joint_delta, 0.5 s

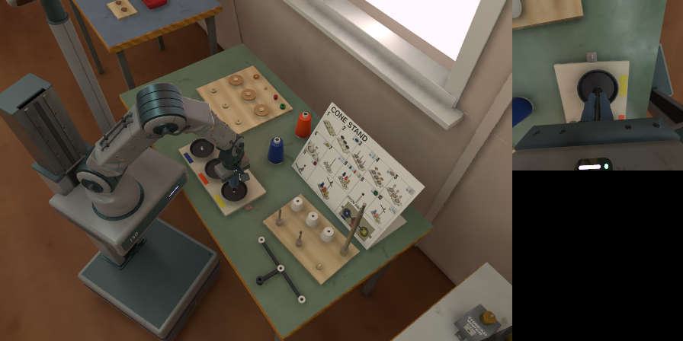R joints -16 35 36 130 -44 28 -70, 321 278 85, 0 1 -100, -38 -92 -1, 7. Torso joints 497. Base. Camera 787 -326 1236, -30 49 -82, 85 52 0

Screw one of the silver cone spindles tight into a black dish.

R482513479501481484517493 B500500500
